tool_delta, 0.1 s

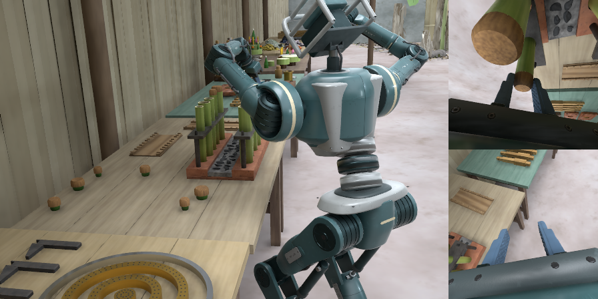R 443 209 2060, -21 68 70, 94 -6 34, 50. L 116 341 1955, 34 86 38, -75 1 66, 30. Base. Camera 1350, -1 30 95, 100 5 0

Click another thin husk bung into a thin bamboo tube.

R500500503500500500500 L513500523502505499470 B500500500
